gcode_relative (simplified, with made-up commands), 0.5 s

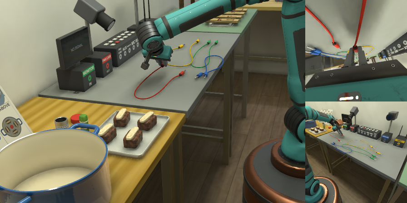R 524 376 920, 33 -62 -71, 91 41 7, 13. Camera -570 1464 1439, 67 -62 -41, -70 -71 -6

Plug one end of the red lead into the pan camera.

G91 G1 X31.7 Y23.1 Z0.1 A2.7 B-5.0 C19.7 S0.0
